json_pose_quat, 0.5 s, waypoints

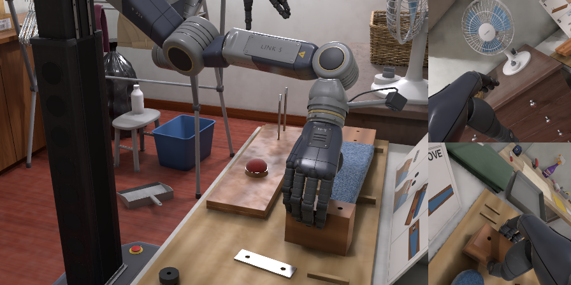R 618 -376 67, 0 -1 -100, -4 -100 1, 46, tips 15 16 124, 21 78 125, 4 77 125, -12 77 122, -28 78 109. L 323 357 243, 34 0 -94, -94 0 -34, 96, tips 15 12 123, 21 -106 124, 4 -106 125, -13 -107 122, -28 -104 102. Base. Camera 705 -1077 477, -33 86 -39, 93 36 -1
{"right": {"position": [0.618, -0.376, 0.067], "rotation": [0.003, 1.000, -0.021, -0.001], "gripper": 0.046, "thumb": [0.015, 0.016, 0.124], "index": [0.021, 0.078, 0.125], "middle": [0.004, 0.077, 0.125], "ring": [-0.012, 0.077, 0.122], "little": [-0.028, 0.078, 0.109]}, "left": {"position": [0.323, 0.357, 0.243], "rotation": [0.124, -0.696, 0.697, -0.120], "gripper": 0.096, "thumb": [0.015, 0.012, 0.123], "index": [0.021, -0.106, 0.124], "middle": [0.004, -0.106, 0.125], "ring": [-0.013, -0.107, 0.122], "little": [-0.028, -0.104, 0.102]}, "base": [0.000, 0.000, 0.000]}

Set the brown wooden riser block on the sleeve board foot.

{"right": {"position": [0.618, -0.375, 0.067], "rotation": [0.003, 1.000, -0.019, 0.001], "gripper": 0.027, "thumb": [0.019, 0.060, 0.109], "index": [0.020, 0.054, 0.120], "middle": [0.004, 0.064, 0.122], "ring": [-0.013, 0.069, 0.120], "little": [-0.028, 0.075, 0.109]}, "left": {"rotation": [0.122, -0.696, 0.697, -0.119]}}
